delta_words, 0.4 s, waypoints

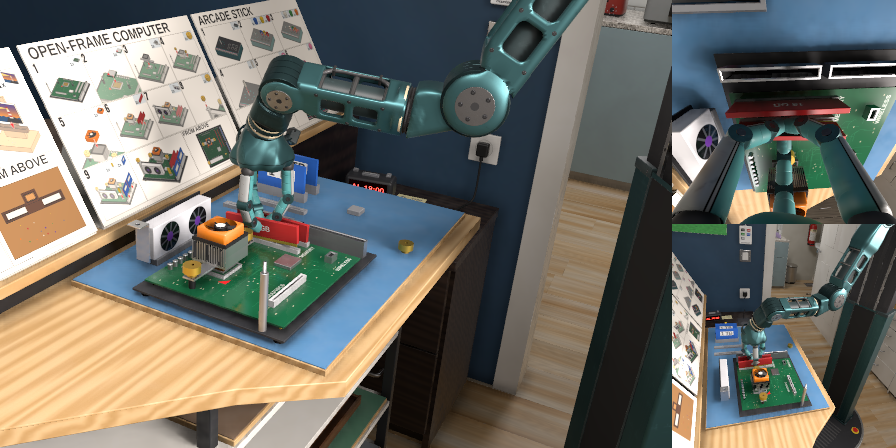R -82 495 1085, 3 100 -5, 53 -6 -85, 2, tips 0 -6 152, 6 3 151, -13 7 151. Base. Camera 563, 3 41 91, 100 -7 0

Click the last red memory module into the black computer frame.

R right 1 down 19 tipleft 1 open 5t500516490i481489486m521488486 B500500500
